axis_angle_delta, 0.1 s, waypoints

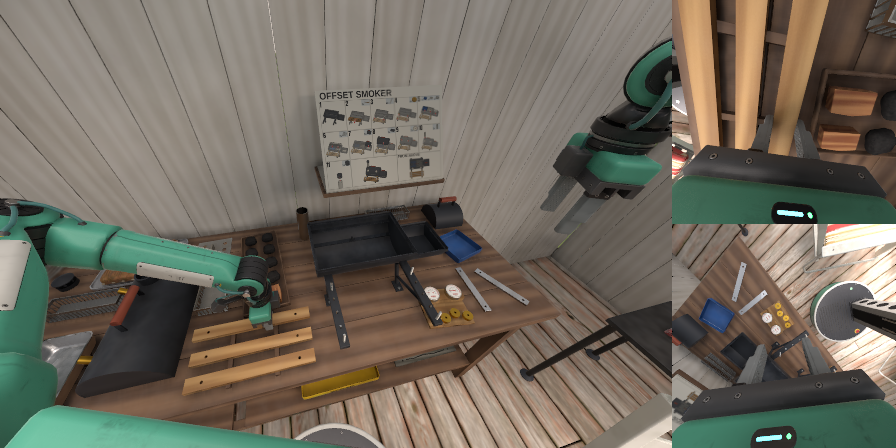R 478 -341 432, 0 -2 -100, -98 18 0, 52. L 423 234 41, 0 0 -100, 95 32 0, 31. Base. Head 6 41. Camera 139 8 675, 75 8 -66, 10 -99 0

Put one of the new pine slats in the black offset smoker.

right position: -0.1 0.0 0.0
left position: -1.4 -1.6 4.1; rotation: -0.93 -0.23 -0.29 0.5; gripper: 0.0
base: 0.1 0.0 0.0
head: -0.9 0.1
